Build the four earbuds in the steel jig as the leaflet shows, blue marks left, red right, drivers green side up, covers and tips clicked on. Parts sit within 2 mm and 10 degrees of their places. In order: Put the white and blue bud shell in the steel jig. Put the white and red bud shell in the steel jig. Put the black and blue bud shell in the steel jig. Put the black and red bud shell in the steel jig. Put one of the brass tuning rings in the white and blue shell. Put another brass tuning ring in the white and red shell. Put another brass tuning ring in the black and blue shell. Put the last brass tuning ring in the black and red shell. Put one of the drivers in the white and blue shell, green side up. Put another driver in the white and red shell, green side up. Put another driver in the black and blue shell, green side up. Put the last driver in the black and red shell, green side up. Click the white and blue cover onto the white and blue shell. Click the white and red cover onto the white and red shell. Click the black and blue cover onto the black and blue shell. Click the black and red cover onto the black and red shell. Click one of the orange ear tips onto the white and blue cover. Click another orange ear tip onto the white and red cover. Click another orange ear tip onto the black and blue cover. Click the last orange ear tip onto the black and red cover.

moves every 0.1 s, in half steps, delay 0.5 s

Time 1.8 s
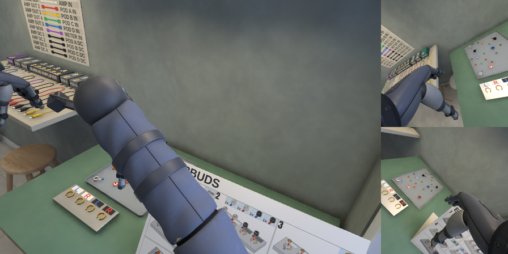C529 R476583352500600500530500595096t515488623i521606624m504606625r487607622l472604602e519574280 L387580400500600500470500405096t515512623i521394624m504394625r487393622l472396602e302556380

hold
Lm500502500
Li498500500m500519499r500511501l500502501
Li496500500m500544485r500542494l502524507
Li495500500m501555462r502563467l506554496
Lm502541456r503550448l507561468
Li498500500m502517469r502523457l505538455
Lm501504488l501510466
Lm500501494l500499484
Lt500499500i500501500m500500496r500499495
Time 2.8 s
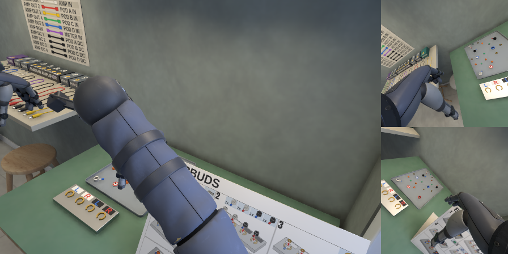C529 R476583352500600500530500595096t515488623i521606624m504606625r487607622l472604602e519574280 L387580400500600500470500405080t515512623i517394624m504439609r488438613l474424609e302556380

R495494503 L492500502t500491501i500509501l501500497
R486486509 L478502504t500487501i500511501
R475474517e492486548 L455506508t500486499i500515495
R463462525e489468561 L435508512t500488493i500514489
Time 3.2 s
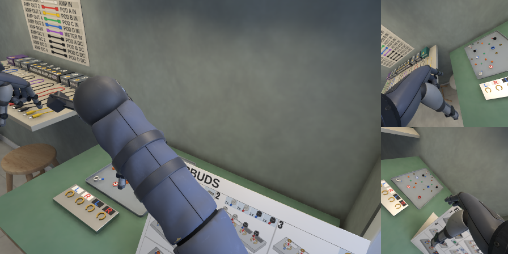C529 R476583352500600500530500595096t515488623i521606624m504606625r487607622l472604602e519574280 L387580400500600500470500405072t515512623i515395624m506457578r490461570l478461563e302556380

R452450530e485448570 L418510515t500487486i500514483
R443440534 L404512518t501489485i501511488
R439436539e474414566 L396512519t501488489i501510494
R438436541e473396546 L394512520t501488495i501510499
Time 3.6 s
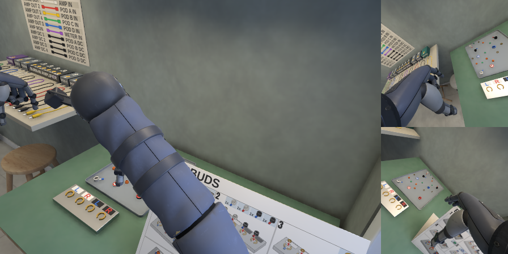C529 R474581353500600500530500595096t515488623i521606624m504606625r487607622l472604602e519574283 L384580400500600500470500405056t515502624i515405625m506456575r490460566l479461560e300556380

R440434538e466400541 L397512517
R440436538e460408537 L403512516t501491499i501505500
R442438537e456408528 L418508515t500499500i500501500
R446442535e455416522 L437506513t500500499i501506498m500500498r500500498l500500498
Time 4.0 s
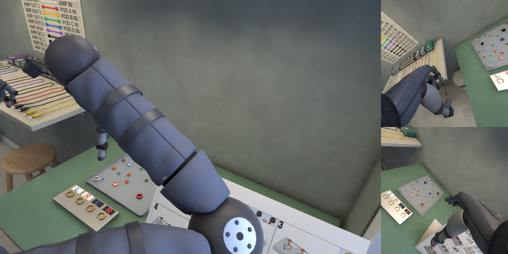C529 R463570360500600500530500595096t515488623i521606624m504606625r487607622l472604602e515565298 L365583404500600500470500405030t516485610i516424608m506456575r490460566l479461560e284559371

R455450531e459436520 L455504508t500502500i500503500m500500499r500500499l500500499
R466460526e466460521 L468504507t500497500r500500501
R476472518 L479504503t500496499i500503499r500500501
R482480513 Lt501489496i502510495m500500498r500499498l500499498
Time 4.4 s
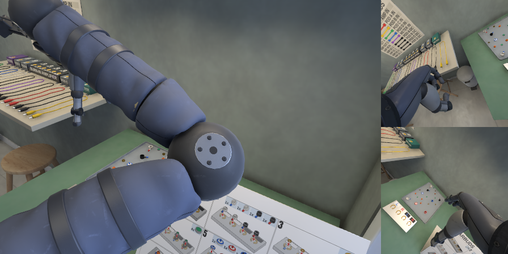C529 R449554370500600499530501595096t515488623i521606624m504606625r487607622l472604602e505539309 L342585408500600500470500405013t517473607i517433608m506456575r490460566l479461560e264563353

R490488507 Lt500498499i500502499m500500501r500500499l500500501
R496494502 Lt500501501i499496502r500500501l500500501
Lt500504502
Lr500500501
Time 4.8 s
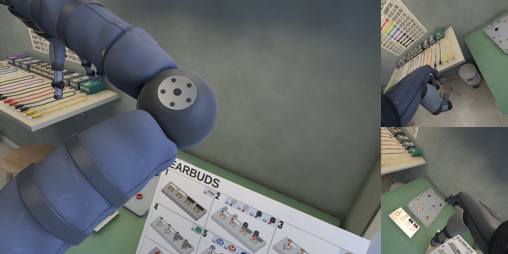C529 R440546375500600499530500595096t515488623i521606624m504606625r487607622l472604602e497528314 L334586410500600500470500405011t517472606i518436608m506457573r490460566l479461559e260563347

R500500500
B500500497
B502500489
B504500478
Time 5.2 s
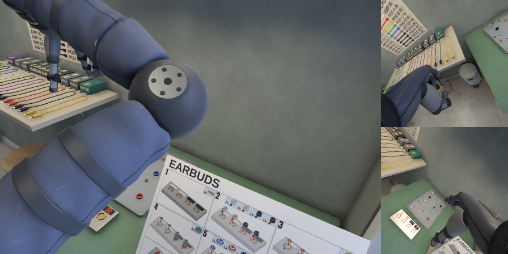C529 R439544376500600500530500595096t515488623i521606624m504606625r487607622l472604602e496527315 L334586410500600500470500405007t517469605i518437607m506457574r490460566l478461559e260563347

L504500503 B505500467
R504502500 B506500458
R503500498 B508500448
L502498499 B510499440
L503500501500502500500 B511499433
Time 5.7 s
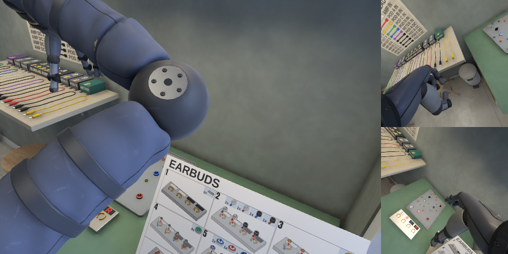C529 R440544376500600500531500595096t515488623i521606624m504606625r487607622l472604602e496527314 L336586410500600500469500405009t518470606i518436608m506457574r490460566l478461560e261563349

R504500499 L504500499 B511499429
B512499425
L500498497 B513499421
B513499419
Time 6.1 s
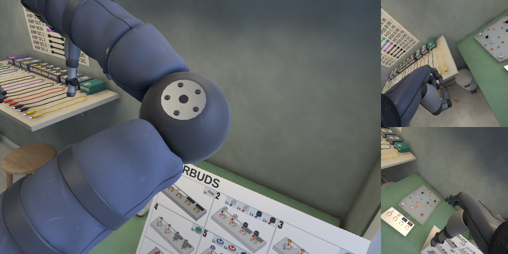C529 R453544370500600500543500590096t515488623i521606624m504606625r487607622l472604602e502527302 L354586417500600500458500409009t518470606i518436608m506457574r490460566l478461560e273563365

B512499420
B512499422
B512499425
B511499429
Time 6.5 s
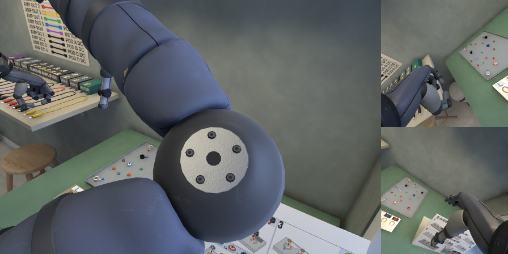C529 R475544357500600500561500579096t515488623i521606624m504606625r487607622l472604602e508527279 L388587424500600500439500421009t518470606i518436608m506457574r490460566l478461560e297563390

B510499436
B509499443
R497500501 B508499452
L497500501 B506499461
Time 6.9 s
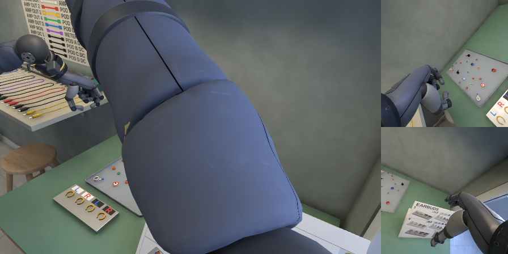C529 R496544336500600500578500563096t515488623i521606624m504606625r487607622l472604602e509527253 L427586422500600500422500438009t518470606i518436608m506457574r490460566l478461560e330563411

B505500471
L496500501 B503500481
R498498501 B501500491
R497498503 L496498501500498500500
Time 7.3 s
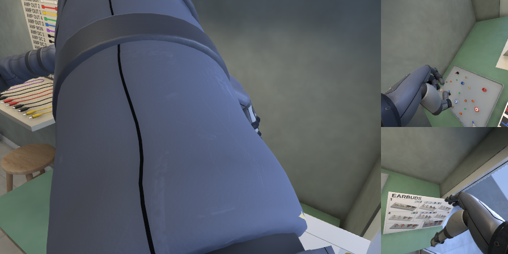C529 R509544314500600500590500545096t515488623i521606624m504606625r487607622l472604602e504527229 L460586413500600500410500456009t518470606i518436608m506457574r490460566l478461560e366563423

hold
L500500502
hold
hold
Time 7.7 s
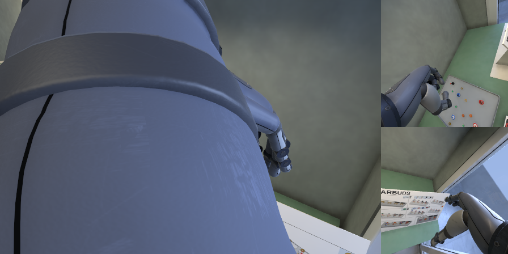C529 R513544306500600500593500538096t515488623i521606624m504606625r487607622l472604602e501527223 L471586408500600500407500463009t518470606i518436608m506457574r490460566l478461560e376563425

R500500498
hold
hold
hold
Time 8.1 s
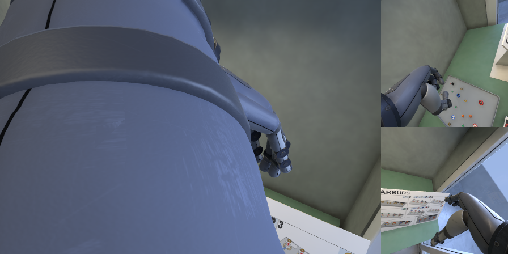C529 R512544306500600500593500537096t515488623i521606624m504606625r487607622l472604602e501527223 L471586408500600500407500462009t518470606i518436608m506457574r490460566l478461560e376563424

hold
R500494500e500494500 L500494500e500494500
R500482500e500482500 L500482500e500482500
R498468500e500468500 L500468500e500468500
R498458500e500460500 L498458500e500460500
R500448500e500454502 L498448500e502456500
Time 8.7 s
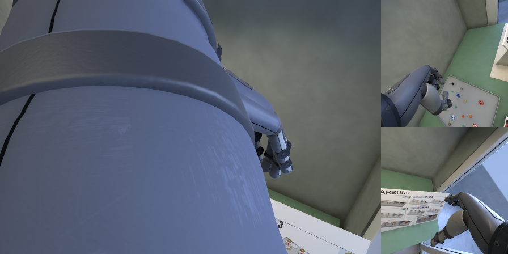C529 R512544306500600500593500537096t515488623i521606624m504606625r487607622l472604602e501527223 L471586408500600500407500462009t518470606i518436608m506457574r490460566l478461560e376563424

R500446500e498452501 L500446500e504454501
R500452500e498456500 L500452500e504456501
R500462500e500462500 L500462500e500462500
R500462500e500462500 L500462500e500462500
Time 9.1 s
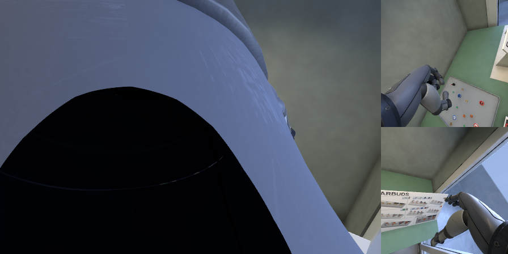C529 R512538306500600500593500537096t515488623i521606624m504606625r487607622l472604602e501521223 L471580408500600500407500462009t518470606i518436608m506457574r490460566l478461560e376557424

R500464500e500462498 L500462500e500462500
R500462498e500462498 L500462500e500460500
R500462498e500462500 L500462498e500460500
R500460500e500462500 L500460500e500462500
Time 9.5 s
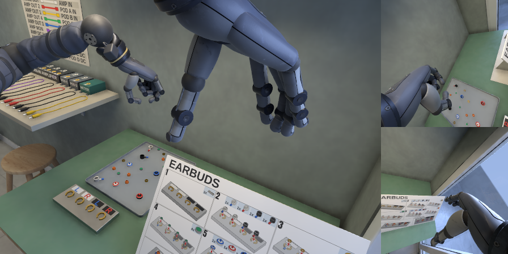C529 R512528306500600500593500537096t515488623i521606624m504606625r487607622l472604602e501514223 L471571408500600500407500462009t518470606i518436608m506457574r490460566l478461560e376550425

R500462500e500462500 L500462500e500462500
R498464500e500462500 L500464500e500462500
R498464500e500464498 L498464500e498462500
R500464500e502464500 L498464500e498464500
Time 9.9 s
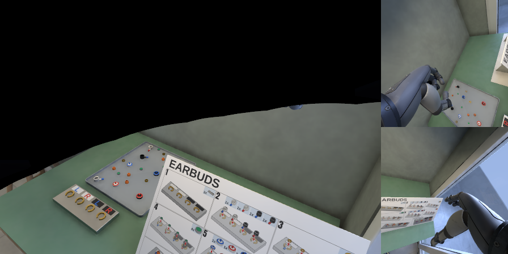C529 R512520306500600500593500537096t515488623i521606624m504606625r487607622l472604602e501505223 L471563408500600500407500462009t518470606i518436608m506457574r490460566l478461560e376542425

R500470500e502464499 L500468500e498462500
R500482500e503474497 L500482500e498472500
hold
hold
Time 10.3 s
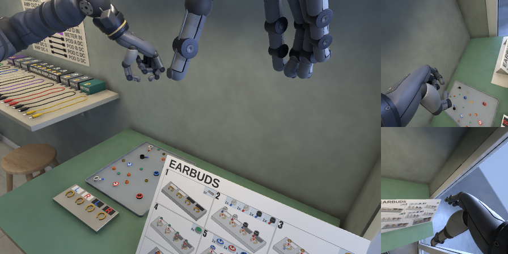C529 R512511306500600500593500537096t515488623i521606624m504606625r487607622l472604602e501495223 L471553408500600500407500462009t518470606i518436608m506457574r490460566l478461560e376531425

hold
hold
hold
E506501
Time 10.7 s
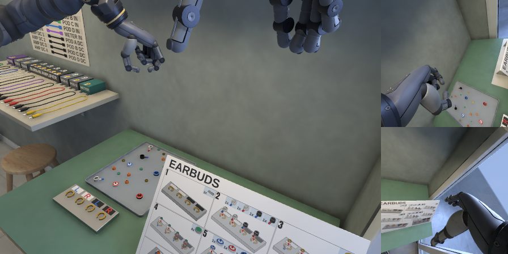C529 R512507306500600500593500538096t515488623i521606624m504606625r487607622l472604602e502490223 L471549408500600500407500462009t518470606i518436608m506457574r490460566l478461560e376526424

E527506
E559514
E593522
E619528
E632531
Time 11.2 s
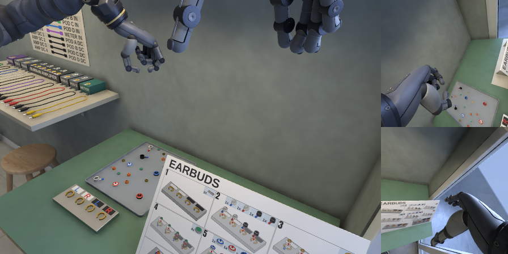C529 R512507306500600500593500537096t515488623i521606624m504606625r487607622l472604602e501490223 L471549408500600500407500462009t518470606i518436608m506457574r490460566l478461560e376526424

E630531
E612527
E582519
hold
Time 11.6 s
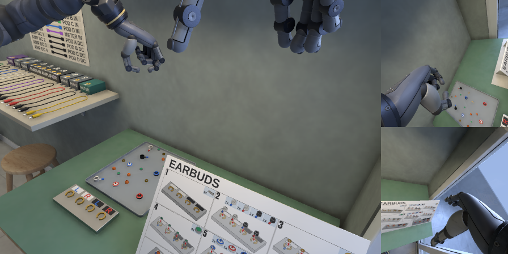C529 R512507306500600500593500537096t515488623i521606624m504606625r487607622l472604602e501490223 L471549408500600500407500462009t518470606i518436608m506457574r490460566l478461560e376526424

hold
hold
hold
hold
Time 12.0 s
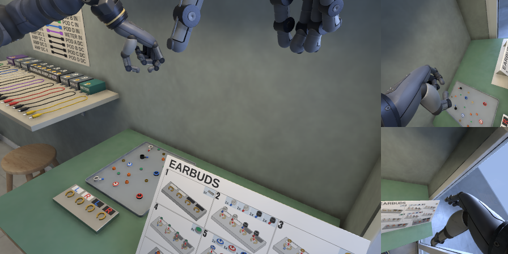C529 R512507306500600500593500537096t515488623i521606624m504606625r487607622l472604602e501490223 L471549408500600500407500462009t518470606i518436608m506457574r490460566l478461560e376526424

hold
hold
L494512501500496500500
L485528500500490500500
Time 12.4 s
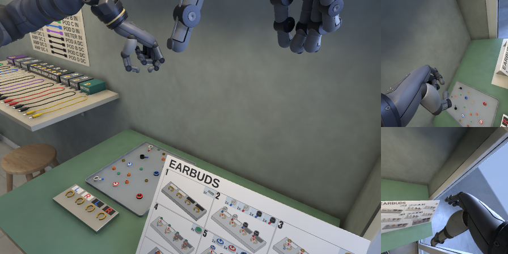C529 R512507306500600500593500537096t515488623i521606624m504606625r487607622l472604602e501490223 L471549408500600500407500462009t518470606i518436608m506457574r490460566l478461560e376526424

L475544503500480500500
L467558504500470500500
L460576503500460500500
L453586503500450500500
L452588506500442500500
L456586504500440500500
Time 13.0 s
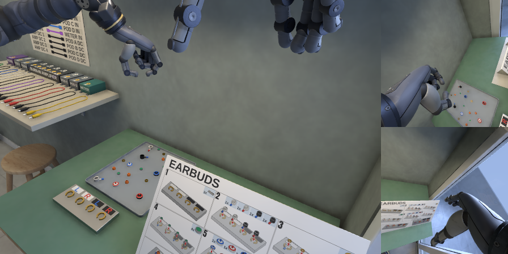C529 R513507306500600500593500537096t515488623i521606624m504606625r487607622l472604602e501490223 L468555408500600500411500455009t518470606i518436608m506457574r490460566l478461560e372527424

L458582504500438500500
L460578503500438500500
L460574505500438500500
L460574505501438502500
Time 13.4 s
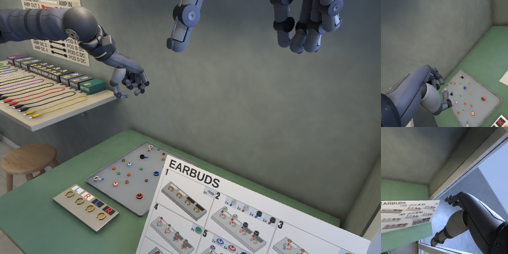C529 R512507306500600500593500537096t515488623i521606624m504606625r487607622l472604602e501490223 L460570409500600500428500431009t518470606i518435608m506457574r490460566l478461560e367528423

L460574505501438502500e537522505
L462574504500440500500e534524502
L462574504500440500500
L458578504501438502500
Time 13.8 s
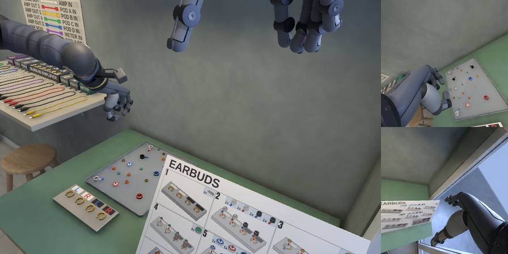C529 R512507306500600500593500537096t515488623i521606624m504606625r487607622l472604602e501490223 L450589410501600499471500404009t518470606i518435608m506457574r490460566l478461560e370532423

L456580504501438502500
L456582504500440500500
L453586503500442500500
L453588503500444500500
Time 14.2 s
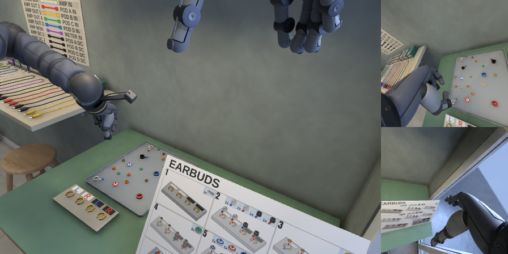C529 R512507306500600500593500537096t515488623i521606624m504606625r487607622l472604602e501490223 L441606411501600500516500401009t518470606i518435608m506457574r490460566l478461560e377538424

L460578505500454500500
L469564505500468500500e505518496
L479548503500480500500e508508499
L489532500500488500500e505510498
